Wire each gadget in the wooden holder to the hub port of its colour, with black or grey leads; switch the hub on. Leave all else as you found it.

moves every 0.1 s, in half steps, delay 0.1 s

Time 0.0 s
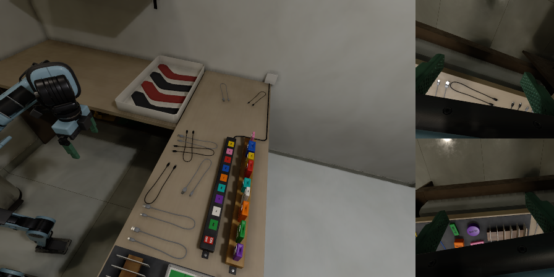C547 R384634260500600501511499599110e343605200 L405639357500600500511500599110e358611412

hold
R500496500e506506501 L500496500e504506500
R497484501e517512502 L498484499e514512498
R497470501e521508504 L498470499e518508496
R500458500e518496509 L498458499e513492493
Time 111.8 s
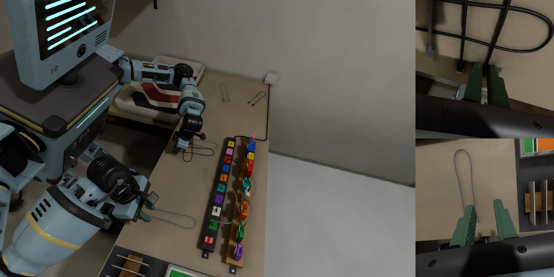C547 R470653303531595496486500401026e406617245 L478692396466594502494500400009e480631469

L504466496500502496500e504474500
L510448494500506491500
L518432487496512485500
L527420478494518477500
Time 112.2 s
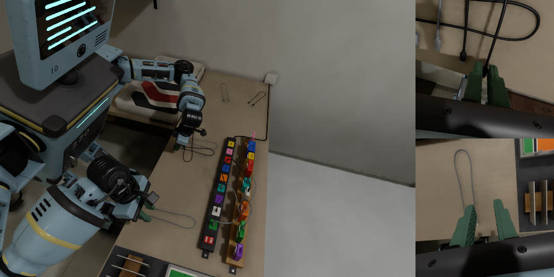C547 R470653303531595496486500401026e406617245 L480681394473596502489499401009e481625469

L534414472494522472500
L535412471493522470500e506442483
L537408471491522469500
R501502503498500499506 L535408471491524469500
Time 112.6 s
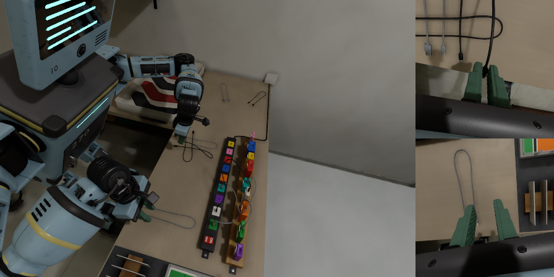C547 R470653303531595496486500401026e406617246 L487661388495600499473498404009e482613465

R503506513500498496500 L529412465489524468500
R504512524500498491500 L521412459486526466500
R505520538499496484500 L507416454480528463500e496458496
R509526554500492478500 L499416448475528461500e494460499
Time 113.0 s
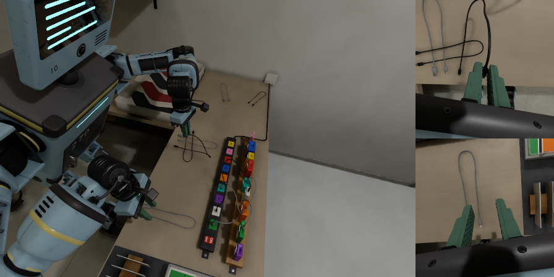C547 R471656308538592496488501401032e408619247 L492642379521597487453498412009e482603462

R510526561501492476500 L494416445472528461500e494468504
R510528561499492475500 L492414445472530461500e494472504
R510528561499494475500e534524522 L491420451475528465500e492476503
R511528564500492473500 L491424455478524469500
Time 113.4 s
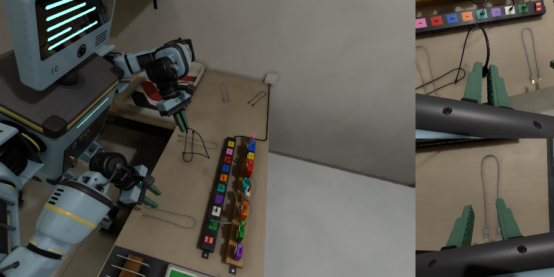C547 R473662321555584498494502400032e415624251 L490623368542583463435498424009e481596462

R509528563499492475500 L495436470486516479500
R510528561501492476500 L496450485492508489500
R512524553500494478500 L501462494496504496500
R508522547500494482500 L501472498
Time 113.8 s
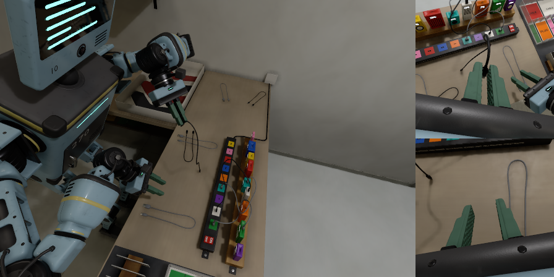C547 R475668334569572502500502400032e422632258 L489611364547575453429500430009e480592461

R504518540499494484500 L500478500
R503514535499496484500 L500480500
R503514535501496485500 L500482500
R504516536501496485500 L500482500
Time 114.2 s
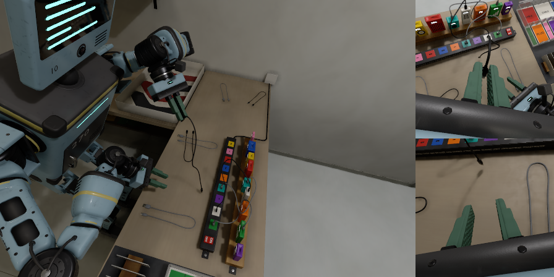C547 R476671343577563504504502400032e427639263 L489607364547575453429500430009e479590461

R504516536500496487500 L500482500
R504514536500496487500 L500482500
R504516536500496487500 L500486500
R504514531498496486500
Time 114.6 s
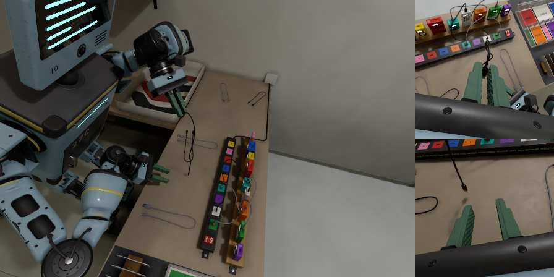C547 R477675351583555507507502400032e430645270 L489603364547575453429500430009e479588460

R504512529500496487500 L500508500
R504512529501496489500 L500518500
R503512526501496489500 L500526500
R502510523500496491500 L500526500
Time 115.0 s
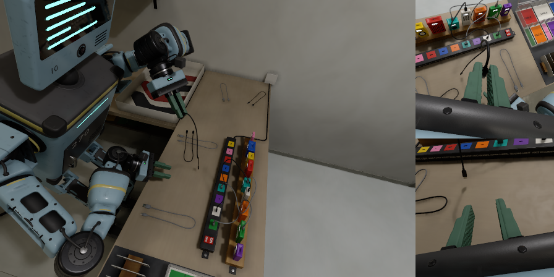C547 R477678357588547509510501400032e432649275 L489606364547575453429500430009e479590461

R501506516499498493500 L500520500
R502504510 L500514500
R500502504499500497500e506498505
R499502502
